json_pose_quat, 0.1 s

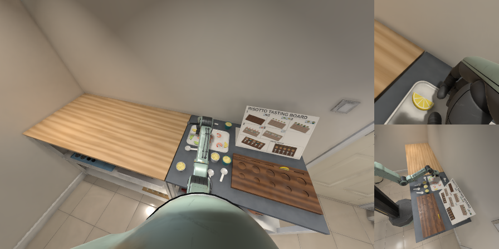R 743 107 45, 1 17 -99, 100 4 2, 15, tips 22 33 128, 23 81 131, 8 52 89, -13 49 79. Base. Camera 107 21 787, 66 18 -73, 26 -96 0
{"arm": {"position": [0.743, 0.107, 0.045], "rotation": [0.054, -0.690, -0.719, -0.064], "gripper": 0.015, "thumb": [0.022, 0.033, 0.128], "index": [0.023, 0.081, 0.131], "middle": [0.008, 0.052, 0.089], "ring": [-0.013, 0.049, 0.079]}, "base": [0.000, 0.000, 0.000]}

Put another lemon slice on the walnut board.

{"arm": {"position": [0.750, 0.120, 0.029], "rotation": [0.055, -0.688, -0.721, -0.070], "thumb": [0.022, 0.032, 0.128], "index": [0.023, 0.081, 0.130], "middle": [0.008, 0.053, 0.089], "ring": [-0.013, 0.049, 0.080]}}
